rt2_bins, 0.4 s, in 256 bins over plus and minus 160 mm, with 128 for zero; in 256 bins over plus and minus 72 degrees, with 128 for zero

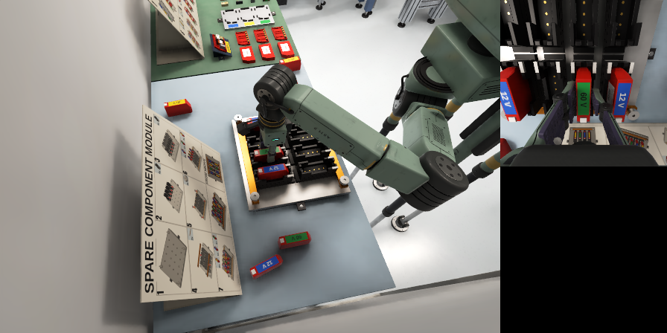R 686 57 950, 0 0 -100, 0 100 0, 26. Base. Camera 805 451 1596, -8 -48 -87, -98 19 -2

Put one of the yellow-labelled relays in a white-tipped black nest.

0 128 128 135 128 128 128 193 128 128 128
